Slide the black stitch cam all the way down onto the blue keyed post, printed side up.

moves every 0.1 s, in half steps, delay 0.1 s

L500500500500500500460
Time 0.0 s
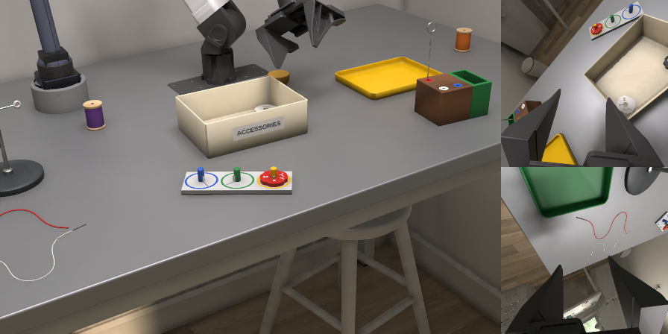C529 R376598425555582482572465561075 L516599516517569429420551531075

L496500496501506499460
L487500491504514496460
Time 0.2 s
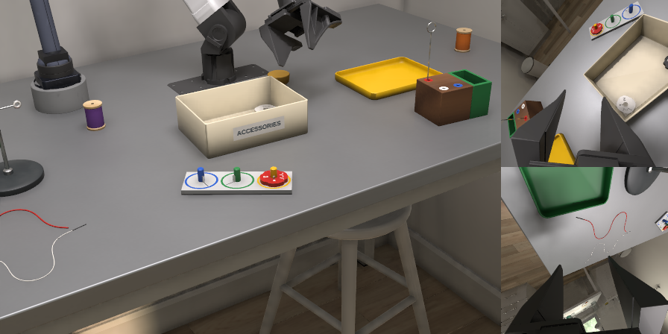C529 R376598425555582482571465561075 L516599516516569429420551532037

L478500485508526494463
L472498480511534491500
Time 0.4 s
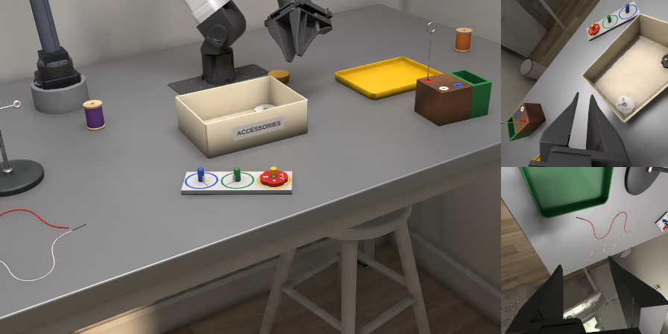C529 R376598425555582482571465561075 L515599515514570430422551535008

L469498477514540488500
L465498476514544488500
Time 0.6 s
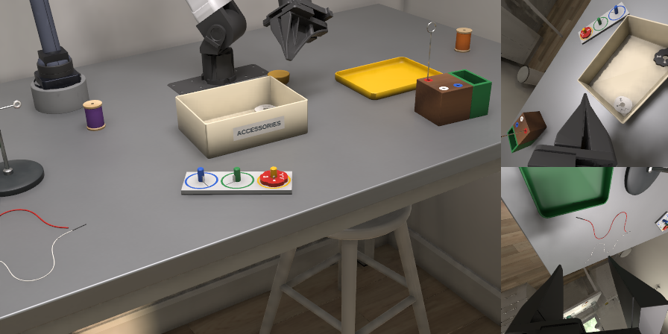C529 R376598425555582482571465561075 L512599513507572431429552548000

L465498476514544488500
L465500476514544488500
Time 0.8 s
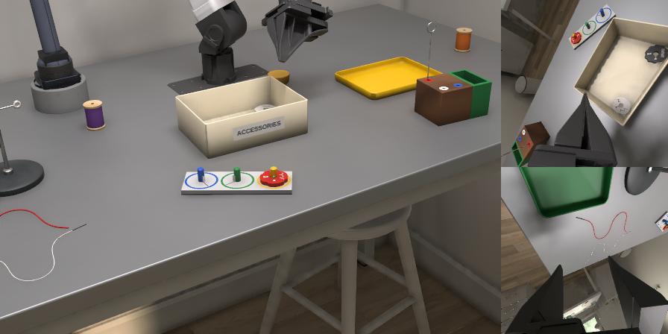C529 R376598425555582482571465561075 L509599510500575434438552559000

L464500477515544487500
L464500477515546487500
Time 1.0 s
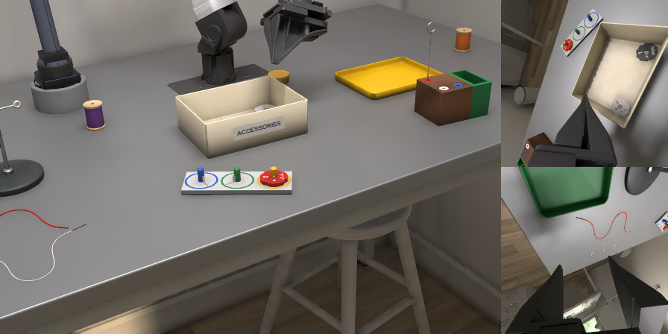C529 R376598425555582482571465561075 L506599508494578437448552568000

L465500479514546488500
L465502479514546488500
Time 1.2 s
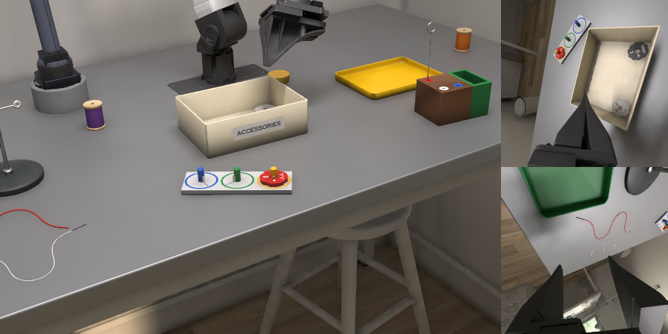C529 R376598425555582482571465561075 L503599507490580440457551575000

L465502479514544488500
L465502479514544488500
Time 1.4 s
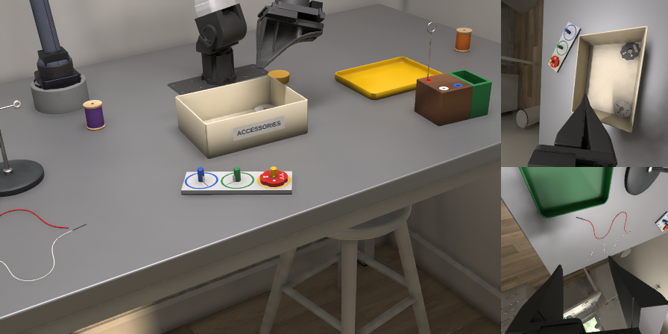C529 R376598425555582482571465561075 L500599505485582445469549582000

L467500480512544487500
L467502480512546487500
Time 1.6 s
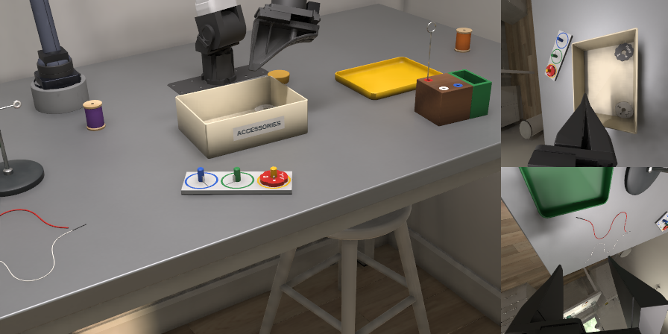C529 R376598425555582482571465561075 L497599504481585451482546587000

L465502481514546488500
L465502481514546488500
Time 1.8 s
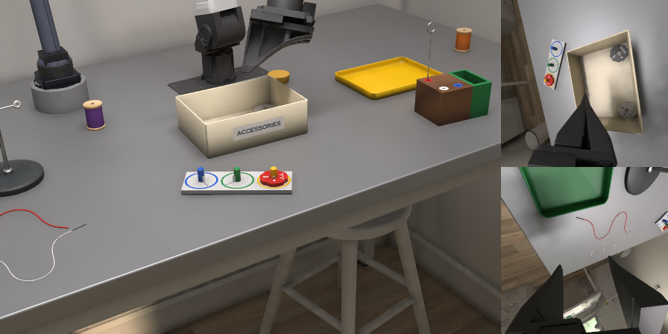C529 R376598425555582482571465561075 L494599502478587456495544590000

L465502481514546488500
L465502481512544487500
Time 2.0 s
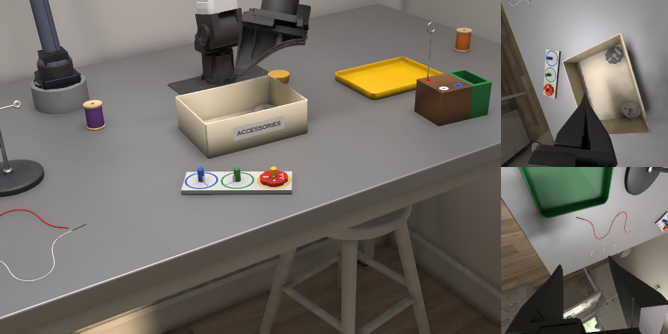C529 R376598425555582482571465561075 L491599500476590464510540591000

L467502483511542488500
L473502485510538490500
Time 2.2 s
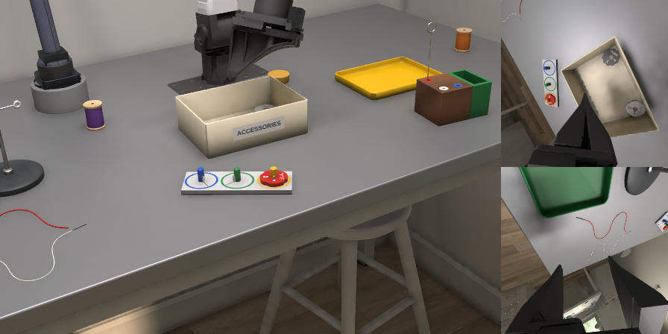C529 R376598425555582482571465561075 L488599499475592470522536591000

L477502487510532493500
L480502489508526494500
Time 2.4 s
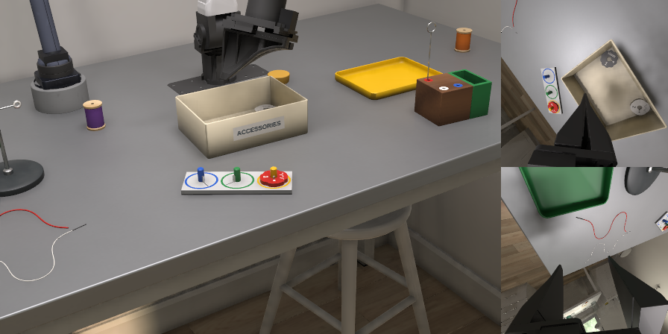C529 R376598425555582482572465561075 L486600497474594476535532588000

L486502492505518494500
hold
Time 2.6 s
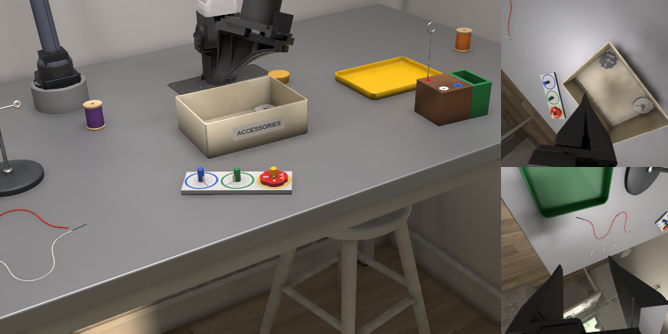C529 R376598425555582482571465561075 L484600497474594479540530587000

hold
hold
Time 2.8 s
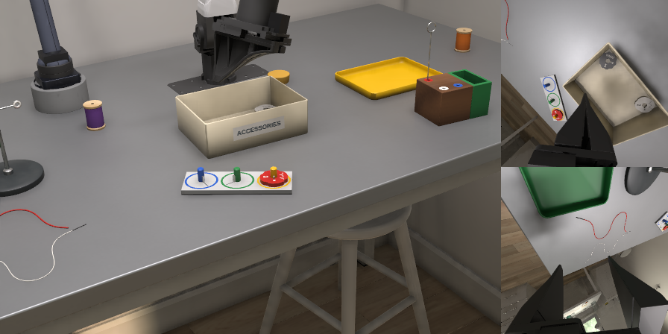C529 R376598425555582482571465561075 L484600497474595480542529586000

L500502500501504499500
L496508502501510499500
L492518506501518496500
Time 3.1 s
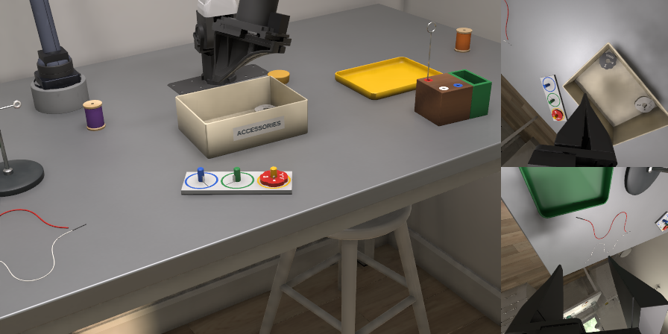C529 R376598425555582482571465561075 L484600497474595481543529585000

L486528509501526493500
L482536513500534492500
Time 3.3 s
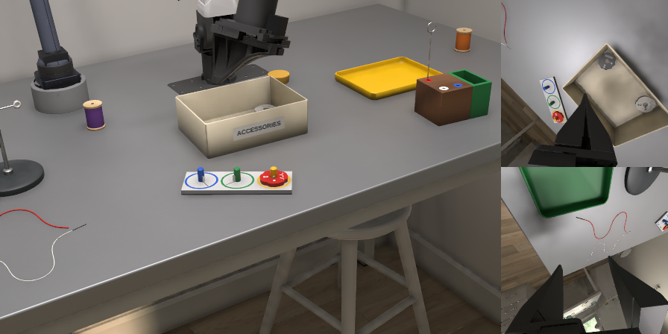C529 R376598425555582482571465561075 L483601497474595482548529583000

L479542516501538490500
L479544519501540490500
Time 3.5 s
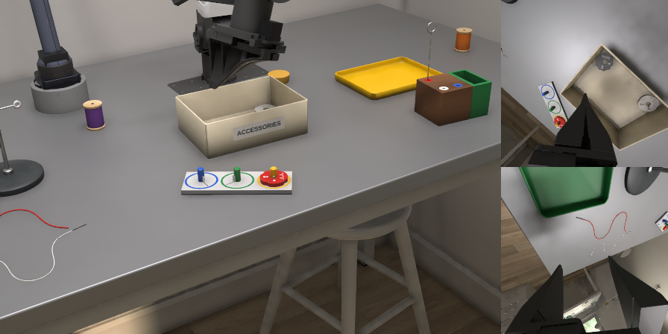C529 R376598425555582482571465561075 L481604498475596484557527578000

L479544519501540490500
L481542521503540491500
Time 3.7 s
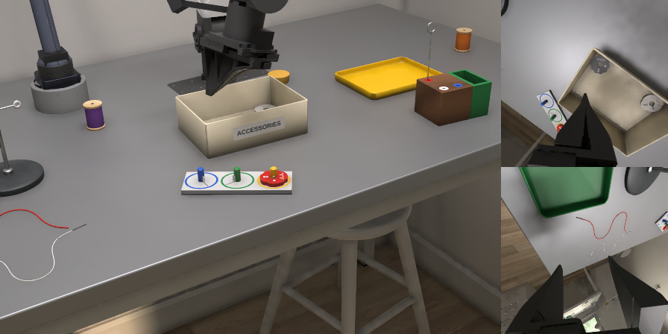C529 R376598425555582482572465561075 L480607499476596487564526572000

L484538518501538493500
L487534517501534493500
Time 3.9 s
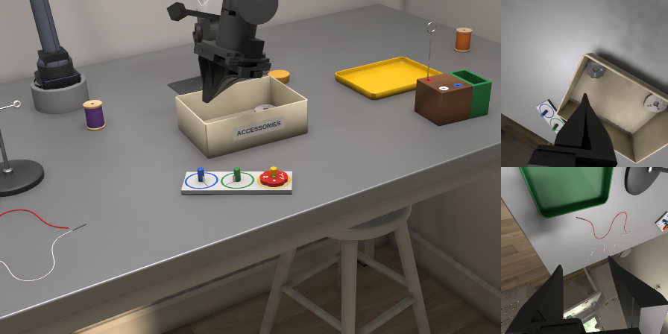C529 R376598425555582482571465561075 L478611501477597491575523562000

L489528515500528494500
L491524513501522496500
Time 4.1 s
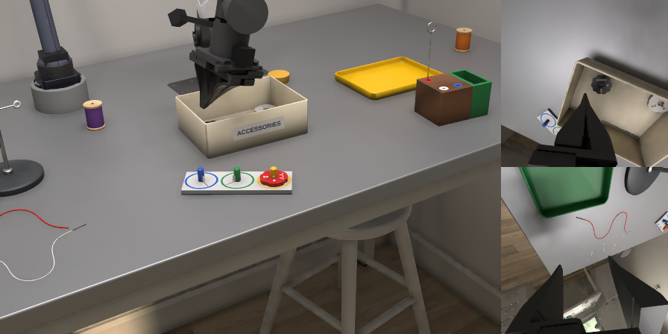C529 R376598425555582482571465561075 L477614502479597493581522555000

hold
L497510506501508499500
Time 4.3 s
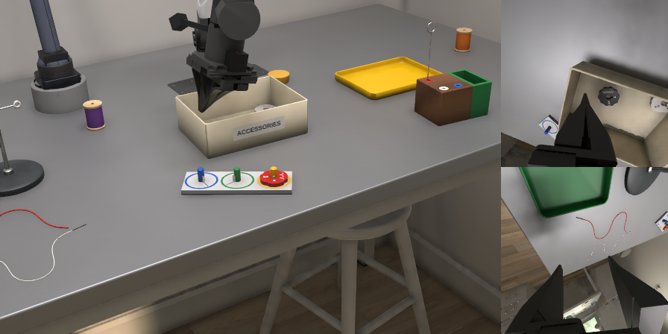C529 R376598425555582482571465561075 L476615503479598493584521551000

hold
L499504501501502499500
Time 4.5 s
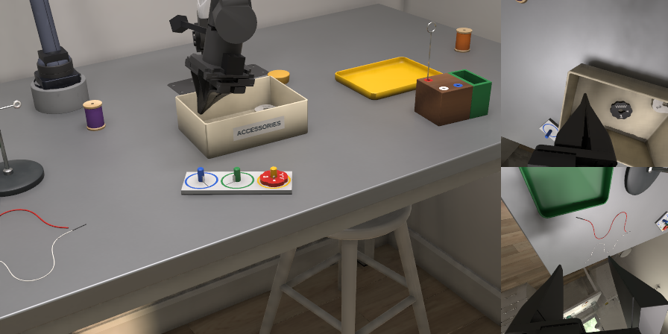C529 R376598425555582482571465561075 L476616504479598494585521548000

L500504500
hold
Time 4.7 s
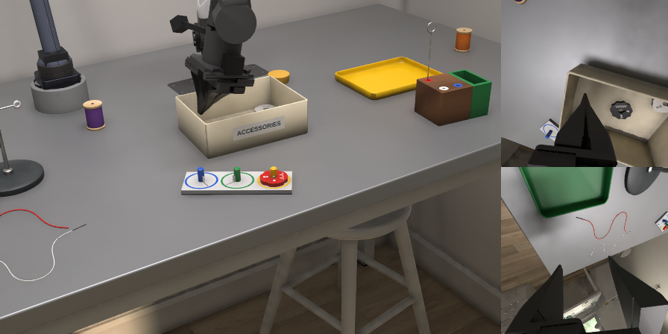C529 R376598425555582482571465561075 L476616504479598495585521548000

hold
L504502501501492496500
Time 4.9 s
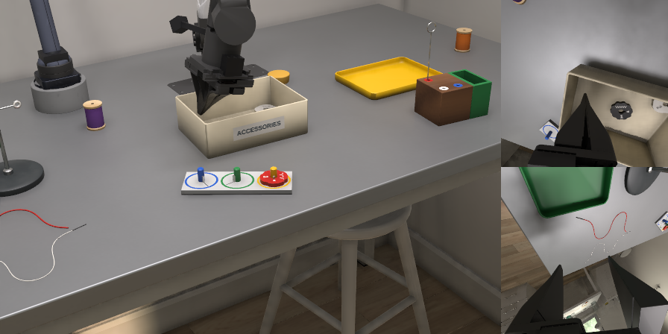C529 R376598425555582482571465561075 L476616504479598495585521548000

L510504504504484490500
L514504505507474487500
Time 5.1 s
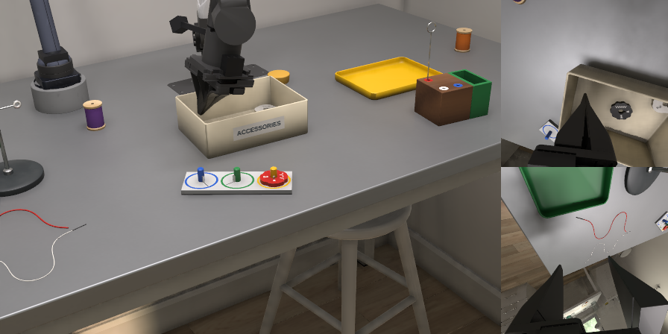C529 R376598425555582482571465561075 L476616504481598495584519550000

L520504505506468484500
L521504503506464481500
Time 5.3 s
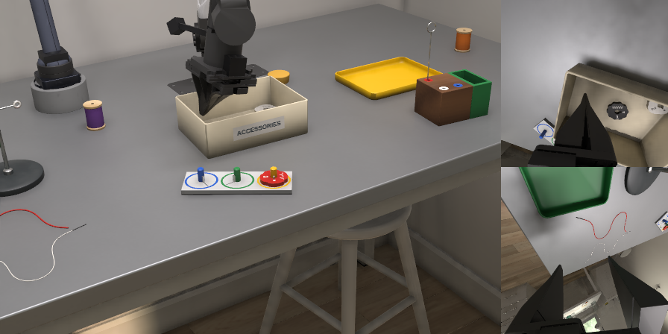C529 R376598425555582482571465561075 L478617504485599496581515557000

L524504506505460480500
L526504505505460480500
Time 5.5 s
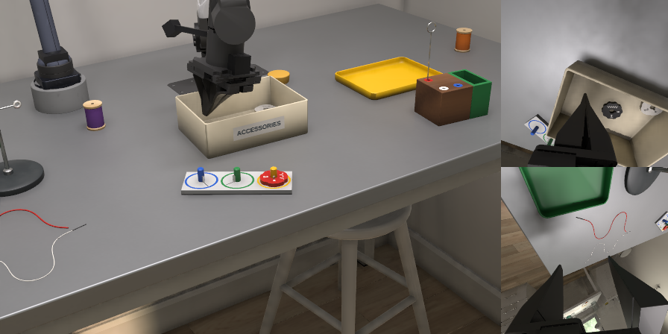C529 R376598425555582482571465561075 L479617504491600496575509566000

L527504506505460480500
L527504503502460480500
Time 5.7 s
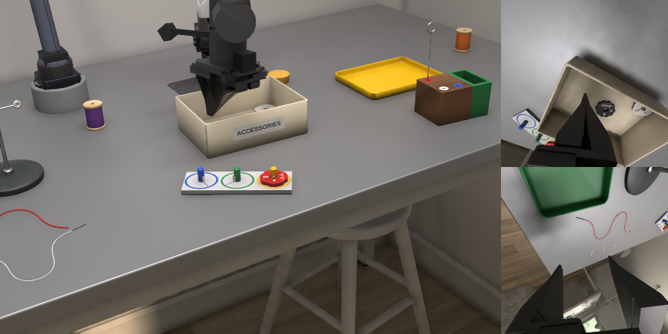C529 R376598425555582482571465561075 L481617505497600497567504574000

L528502505502458480500
L528502505501458479500
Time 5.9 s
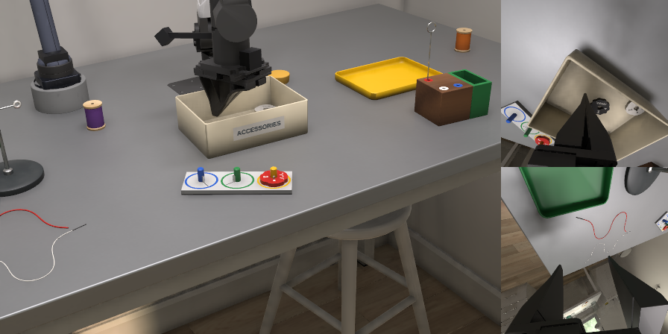C529 R376598425555582482571465561075 L483618505502600498560501580000

L528502505501460479500
L530502506498460479500
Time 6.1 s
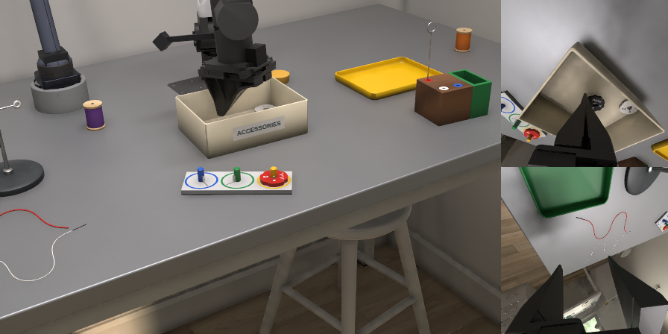C529 R376598425555582482571465561075 L486618505510600499547497588000

L531500504498460479500
L533498503495460479500
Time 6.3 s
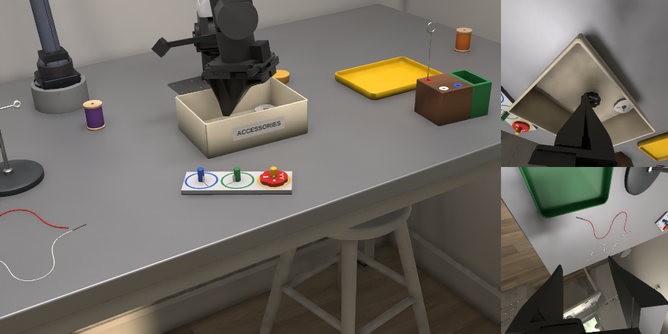C529 R376598425555582482571465561075 L489618505516599500536494593000

L533500503495462479500
L530500503495464482500
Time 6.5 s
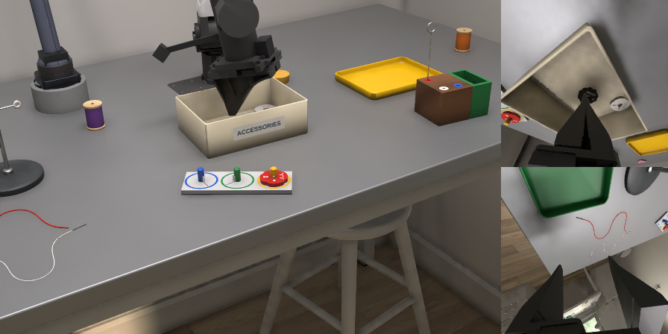C529 R376598425555582482572465561075 L491618505521598500528494596000

L527500503495468482500
L524498503495472485500
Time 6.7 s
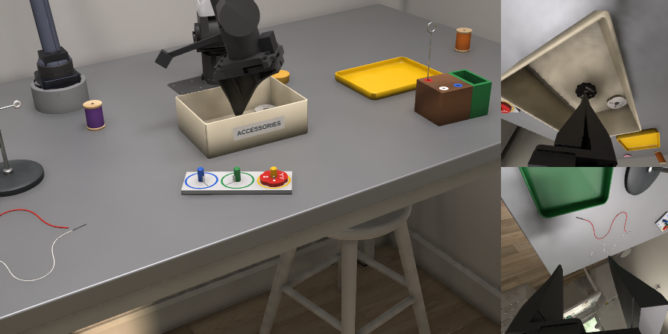C529 R376598425555582482572465561075 L493618506526597502517494598000

L520498505495478487500
L513498504497486492500
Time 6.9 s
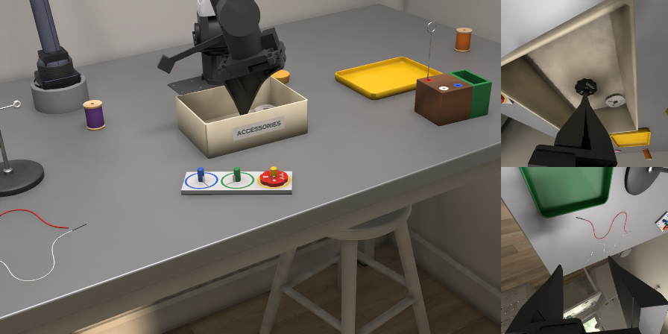C529 R376598425555582482571465561075 L496618506531595503507495600000

hold
hold
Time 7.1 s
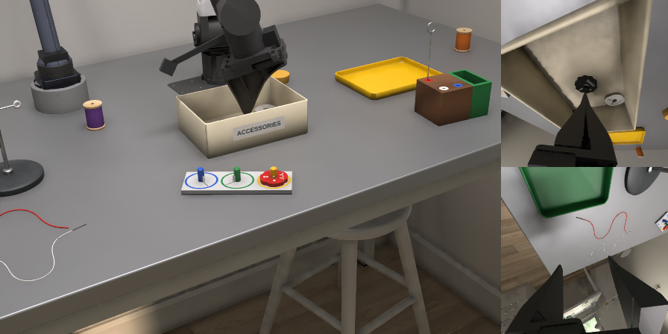C529 R376598425555582482571465561075 L496618506533594503503496600000

hold
L502504504500496500540
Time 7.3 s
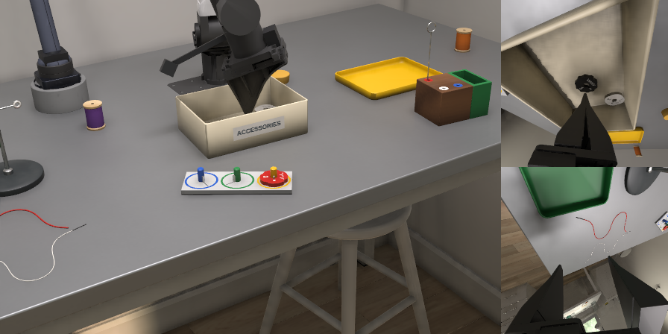C529 R376598425555582482571465561075 L497618506533594503503496600000

L502510504500494500540
L502518504500494500540
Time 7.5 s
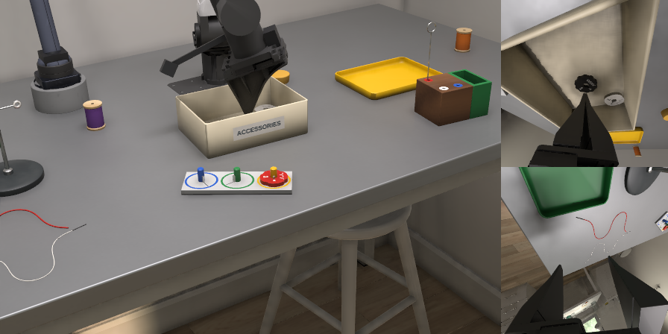C529 R376598425555582482571465561075 L497618506533594504501496600022

L500524503501496499528
L500528503
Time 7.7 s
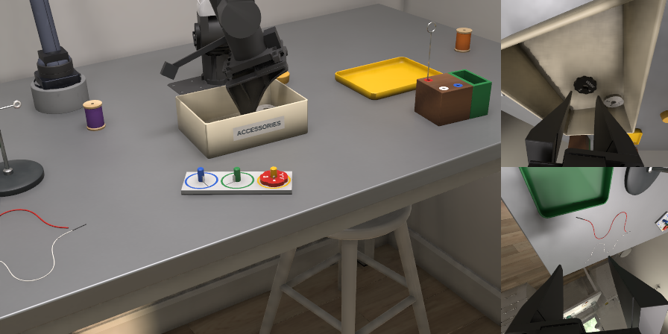C529 R376598425555582482571465561075 L497619506533594504500496600049

L500528503
L500524503
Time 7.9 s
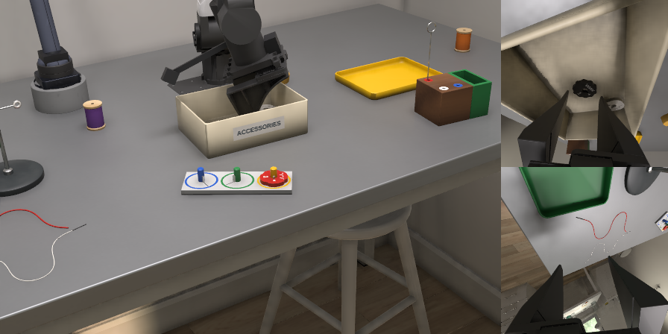C529 R376598425555582482571465561075 L497622506534594504500495600050

L501518501500500500500
hold
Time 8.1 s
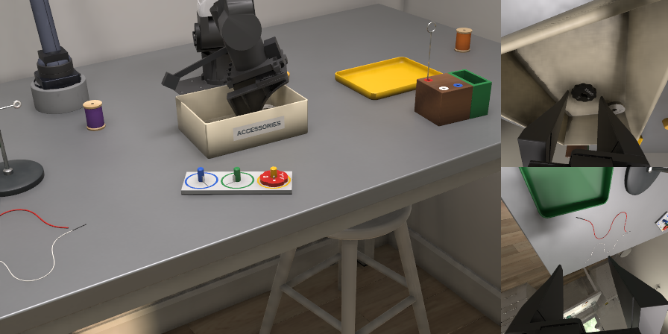C529 R376598425555582482572465561075 L497623507533594505499495600050

hold
L500508500500500500483
hold
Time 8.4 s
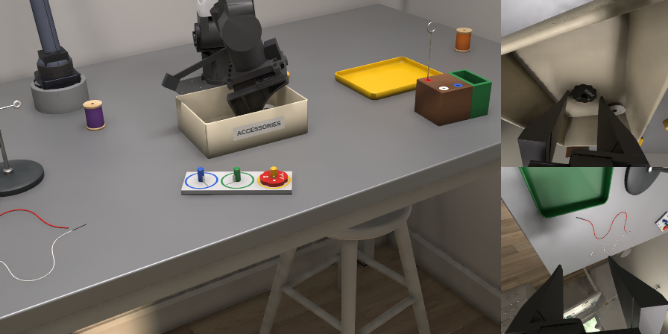C529 R376598425555582482571465561075 L497624507533594504499495600050

L499508501
hold
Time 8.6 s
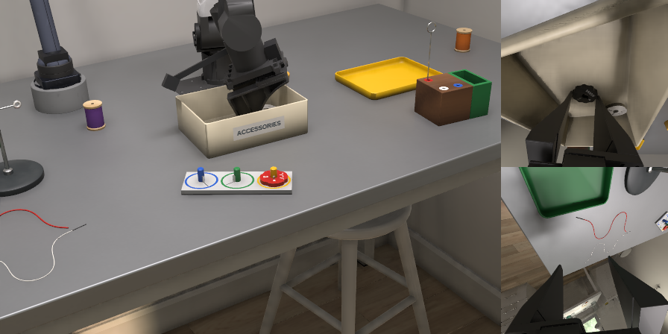C529 R376598425555582482571465561075 L497624506534594504499497600039

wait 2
L500484503503500500490
L501458501
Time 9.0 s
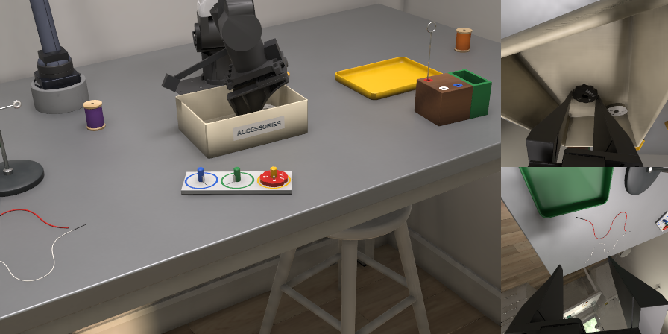C529 R376598425555582482571465561075 L497624506534594503500497600039

L501422499
L497398492499506501500
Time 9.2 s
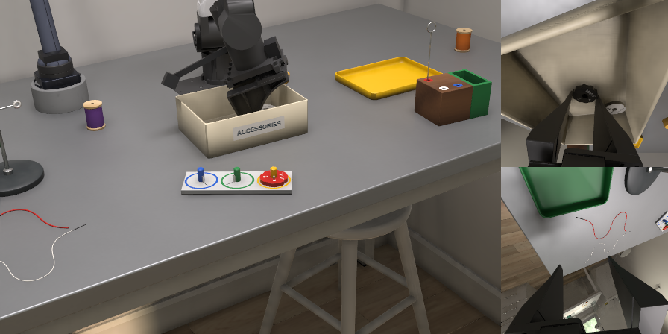C529 R376598425555582482571465561075 L497622507533594505499495600039

L494400486499518504500
L489418482503530508500
